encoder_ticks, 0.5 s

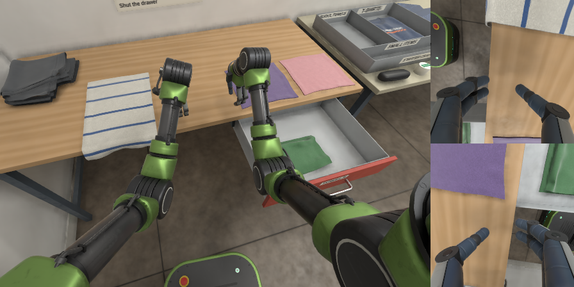R joints 0 36 91 12 -83 166, 719 -202 894, 9 1 -100, -95 -29 -9, 44, tips 0 -31 146, 12 30 147, -12 30 146. L joints -22 38 86 -21 -84 -156, 697 20 893, 8 1 -100, 99 14 8, 44, tips 0 31 145, 12 -30 147, -12 -30 146. Torso joints 477. Base. Head -10 55. Camera 106 -14 1472, 56 -10 -82, -17 -99 0
2051,2458,3081,2179,1105,3931,44,0,-31,146,12,30,147,-12,30,146,1797,2485,3026,1811,1093,278,44,0,31,145,12,-30,147,-12,-30,146,477,0,0,2048,1935,2673

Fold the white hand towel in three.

2052,2457,3082,2180,1105,3931,44,0,-31,146,12,30,147,-12,30,146,1797,2485,3027,1811,1092,278,44,0,31,145,12,-30,147,-12,-30,146,477,-1,158,2049,1936,2675
